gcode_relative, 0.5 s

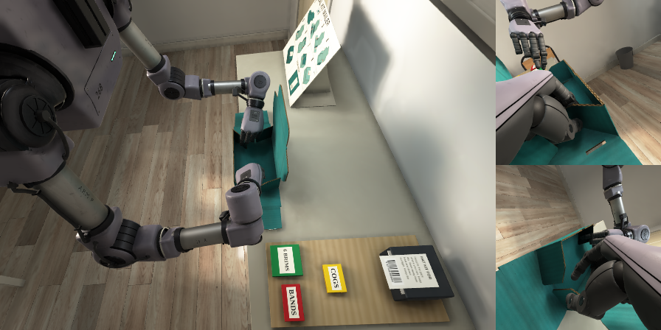R 385 -123 880, 37 18 -91, -29 95 7, 10, tips 15 29 123, 22 64 125, 5 43 74, -11 40 65, -27 38 59. L 352 99 827, -25 -16 -95, 12 97 -20, 0, tips 10 -47 121, 21 -52 125, 5 -45 63, -12 -43 56, -28 -40 50. Base. Camera 389 -488 1559, -3 55 -83, 100 -6 -8

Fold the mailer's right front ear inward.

T1 G91 G1 X21.1 Y12.6 Z-37.4 A-0.4 B-1.8 C2.4 S13.6
T2 G91 G1 X0.0 Y0.0 Z0.0 A0.0 B0.0 C0.0 S0.2
